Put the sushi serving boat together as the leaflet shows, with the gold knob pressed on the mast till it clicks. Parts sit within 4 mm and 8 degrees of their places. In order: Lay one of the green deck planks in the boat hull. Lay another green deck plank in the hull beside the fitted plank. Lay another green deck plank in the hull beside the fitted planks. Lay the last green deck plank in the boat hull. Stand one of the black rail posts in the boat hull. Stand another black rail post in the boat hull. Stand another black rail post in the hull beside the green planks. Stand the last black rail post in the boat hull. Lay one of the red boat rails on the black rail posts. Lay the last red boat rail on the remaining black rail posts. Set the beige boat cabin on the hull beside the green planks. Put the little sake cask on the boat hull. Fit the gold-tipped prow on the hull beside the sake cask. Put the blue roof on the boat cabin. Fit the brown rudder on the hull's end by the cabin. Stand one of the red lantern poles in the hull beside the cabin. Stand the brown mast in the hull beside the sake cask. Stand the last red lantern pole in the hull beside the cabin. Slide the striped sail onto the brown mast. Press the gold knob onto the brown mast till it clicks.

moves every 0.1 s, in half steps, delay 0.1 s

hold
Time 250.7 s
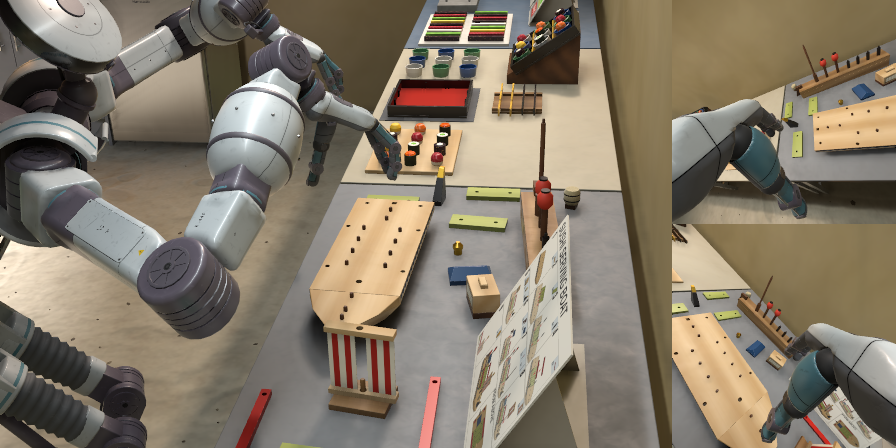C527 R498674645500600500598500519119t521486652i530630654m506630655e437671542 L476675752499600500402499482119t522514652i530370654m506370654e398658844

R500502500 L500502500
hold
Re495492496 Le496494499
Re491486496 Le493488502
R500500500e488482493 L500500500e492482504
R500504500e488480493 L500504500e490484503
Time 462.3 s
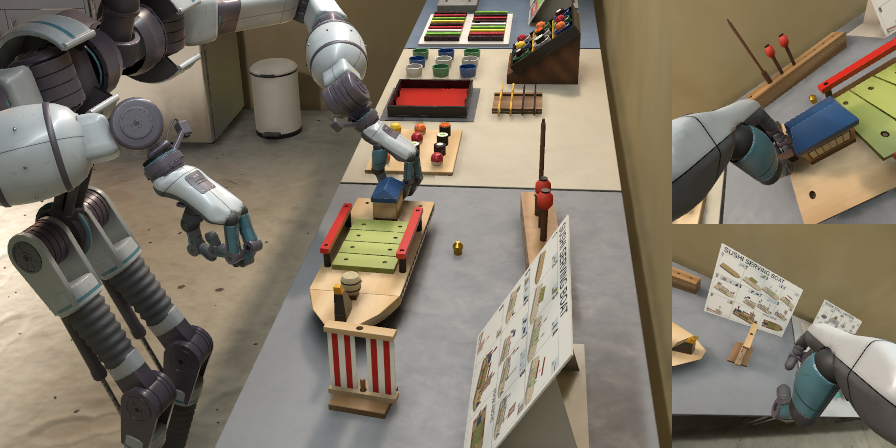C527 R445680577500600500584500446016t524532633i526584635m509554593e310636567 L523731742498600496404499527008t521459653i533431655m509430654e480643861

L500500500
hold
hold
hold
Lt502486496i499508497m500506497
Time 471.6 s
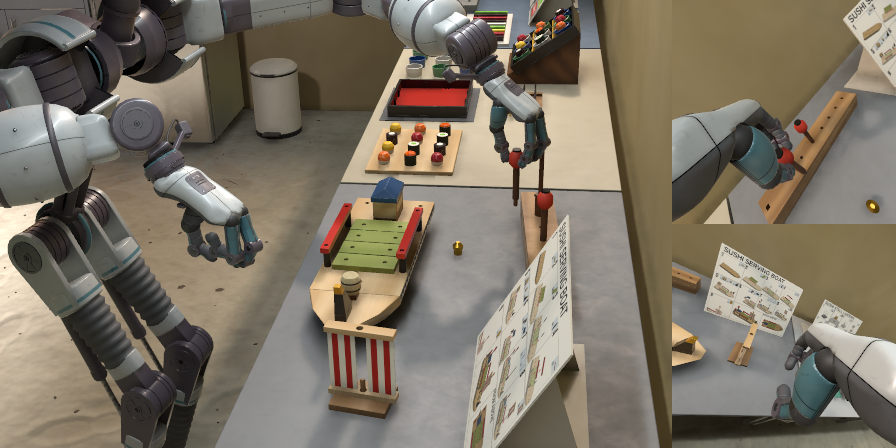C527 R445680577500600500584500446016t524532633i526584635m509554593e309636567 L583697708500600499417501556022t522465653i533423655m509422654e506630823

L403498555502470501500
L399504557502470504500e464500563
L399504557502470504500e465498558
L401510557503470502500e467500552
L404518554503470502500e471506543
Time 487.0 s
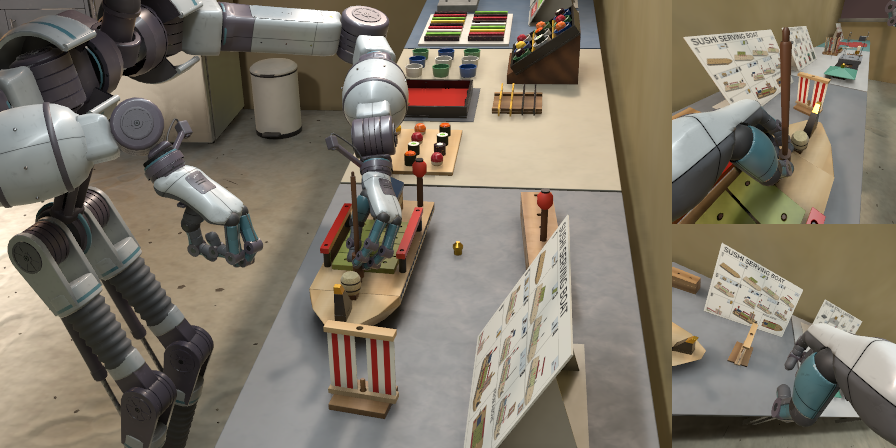C527 R445680577500600500584500446016t524532633i526584635m509554593e310636567 L500723653457586473444499583012t521460653i535428654m509427654e511655803

L500510500
L500512500
L500512500
L500510500
L500508500
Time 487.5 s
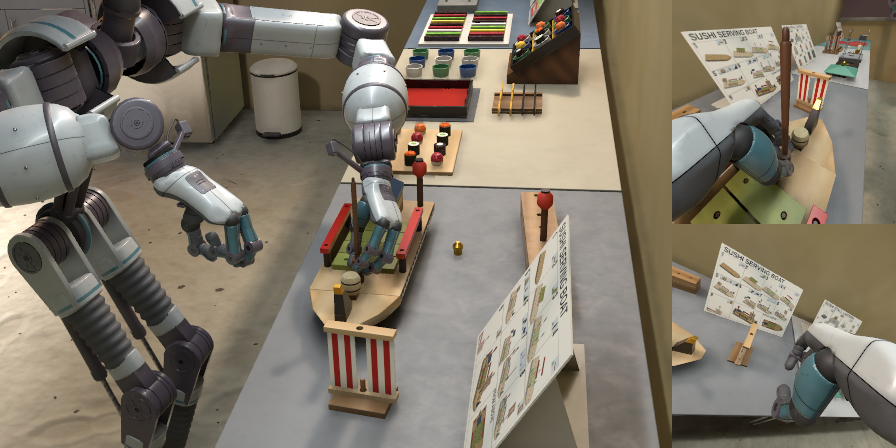C527 R445680577500600500584500446016t524532633i526584635m509554593e310636567 L500725653457586472444499583012t521460653i535428654m509427654e510656803

L500500500
hold
hold
hold
hold
hold
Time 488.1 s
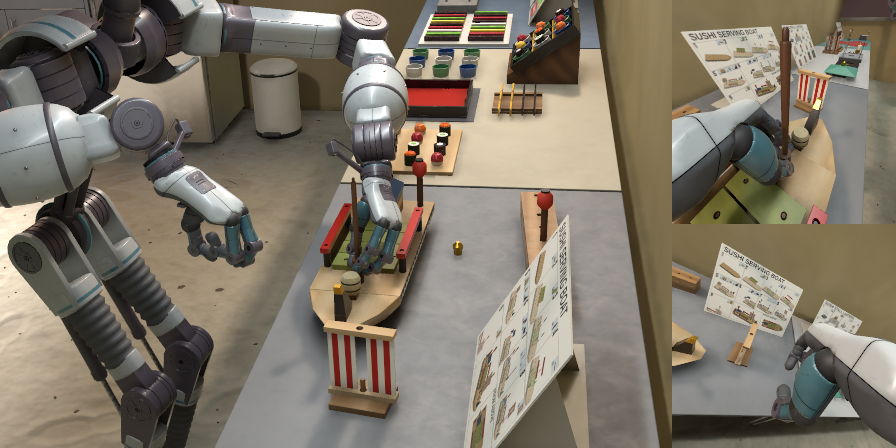C527 R445680577500600500584500446016t524532633i526584635m509554593e310636567 L500725653457586473444499583012t521460653i535428654m509427654e510657803

Lt502483495i497510497m500507497
Lt501494498i499504499m500503499
Lt500501500i501500500m500499500
L500500500
Li500499500m500499500
Lt500501500m500499500
Lt500502500i499497500m500497500
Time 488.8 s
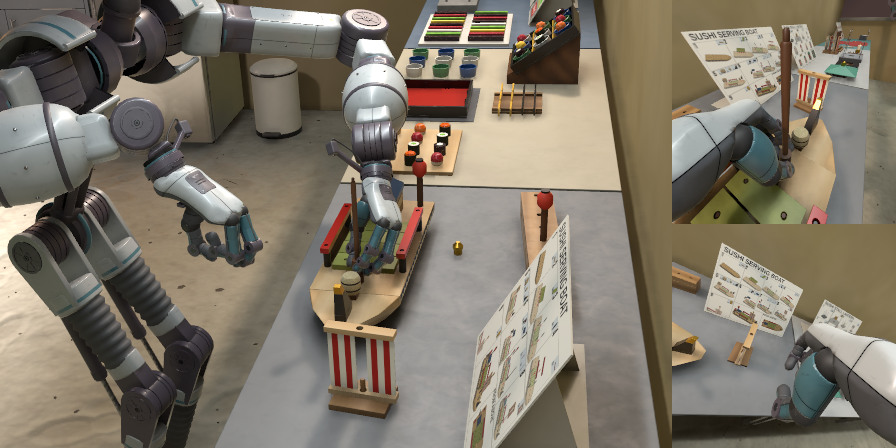C527 R445680577500600500584500446016t524532633i526584635m509554593e310636567 L500725653457586473444499583016t521462653i535427655m509425655e510657803

Lt500506500i500492499m500493500
Lt500508500i499488500m500490500
Lt500509500i499488500m500489500
Li499492500
hold
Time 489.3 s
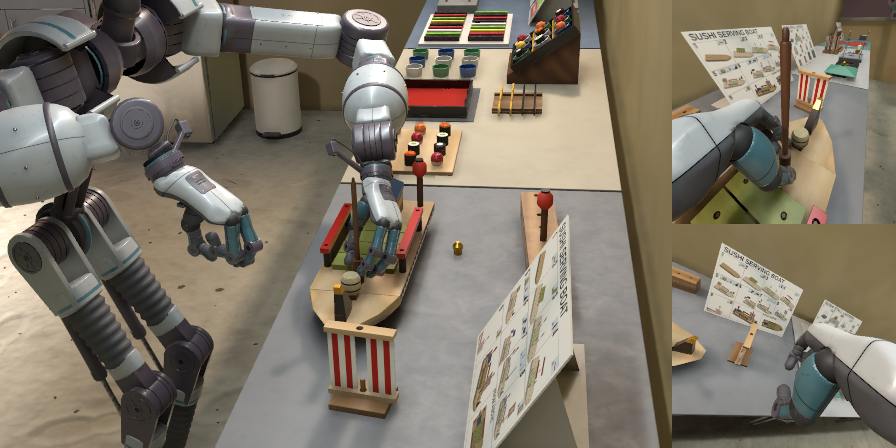C527 R445680577500600500584500446016t524532633i526584635m509554593e310636567 L500725653457586473444499583038t521472653i534413655m509413655e510657803

hold
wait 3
L500498500
hold
hold
L500498500
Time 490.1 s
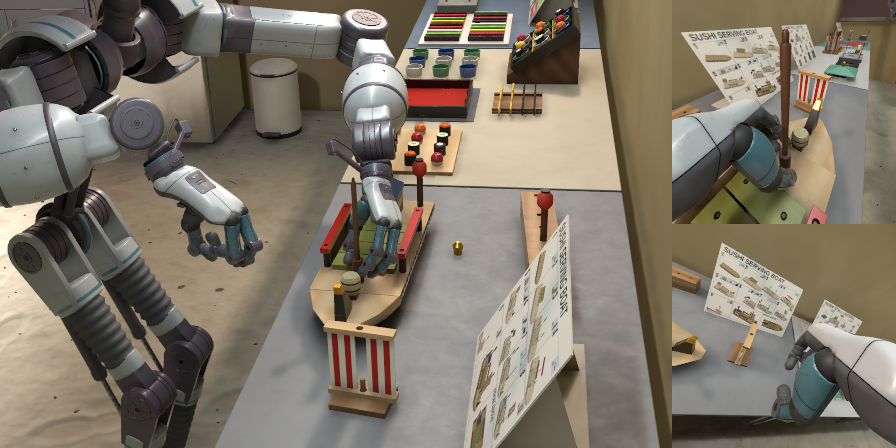C527 R445680577500600500584500446016t524532633i526584635m509554593e310636567 L500725653457586473444499583042t521473653i534411654m509411655e510656803

L502498501
L508492506
L518484513
L530472520
L537464524
